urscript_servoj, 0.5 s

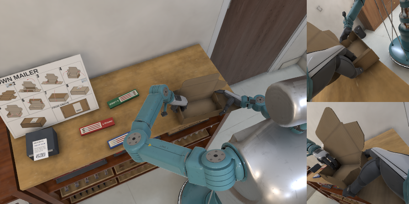R joints -2 14 -11 93 94 -42 -9, 414 -66 832, -2 97 -26, 100 3 2, 96, tips 16 -17 120, 21 115 118, 4 112 122. L joints 59 39 -72 87 94 -62 -61, 448 127 837, 0 0 -100, 12 99 0, 4, tips 15 -39 122, 20 -58 124, 5 -58 124. Torso joints 327. Base. Camera -40 516 1964, 45 -23 -87, -40 -91 3
servoj([-0.0303, 0.2407, -0.1844, 1.6225, 1.6324, -0.7322, -0.1522]) # right
rq_move(0) # right
set_thumb([0.016, -0.017, 0.120]) # right
set_index([0.021, 0.115, 0.118]) # right
set_middle([0.004, 0.112, 0.122]) # right
servoj([1.0379, 0.6729, -1.2544, 1.5207, 1.6475, -1.0751, -1.0694]) # left
rq_move(245) # left
set_thumb([0.015, -0.039, 0.122]) # left
set_index([0.020, -0.058, 0.124]) # left
set_middle([0.005, -0.058, 0.124]) # left
set_torso([0.327])
set_base([0.000, 0.000, 0.0000])

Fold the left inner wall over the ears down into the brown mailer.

servoj([-0.1036, 0.2314, -0.1428, 1.6787, 1.6237, -0.6646, -0.1480]) # right
set_thumb([0.016, -0.021, 0.118]) # right
set_index([0.021, 0.118, 0.116]) # right
set_middle([0.004, 0.115, 0.119]) # right
servoj([1.0383, 0.6594, -1.2572, 1.5021, 1.6463, -1.0798, -1.0894]) # left
rq_move(255) # left
set_thumb([0.019, -0.067, 0.109]) # left
set_index([0.020, -0.038, 0.116]) # left
set_middle([0.004, -0.050, 0.121]) # left
